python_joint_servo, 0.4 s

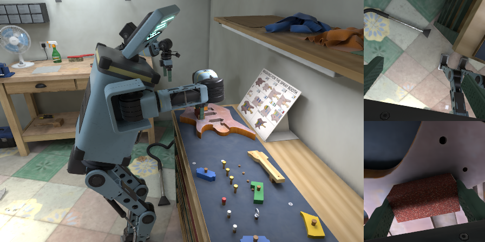R joints 118 4 -100 88 94 -81 -90, 454 53 73, 1 0 -100, 11 99 0, 79. L joints 137 83 -99 121 -80 101 -142, 374 417 190, 1 0 -100, -2 -100 0, 110. Torso joints 435. Base. Camera -54 -1164 711, 28 84 -46, 95 -32 -2
right.servo_j([2.051, 0.076, -1.741, 1.543, 1.641, -1.406, -1.575])
right.gripper.move(0.079)
left.servo_j([2.395, 1.454, -1.720, 2.114, -1.399, 1.762, -2.485])
left.gripper.move(0.110)
torso.move(0.435)
base.move(0.000, 0.000, 0.000)

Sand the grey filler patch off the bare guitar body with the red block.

right.servo_j([2.056, 0.173, -1.766, 1.654, 1.625, -1.386, -1.561])
right.gripper.move(0.069)
left.servo_j([2.395, 1.457, -1.720, 2.106, -1.400, 1.762, -2.496])
torso.move(0.434)
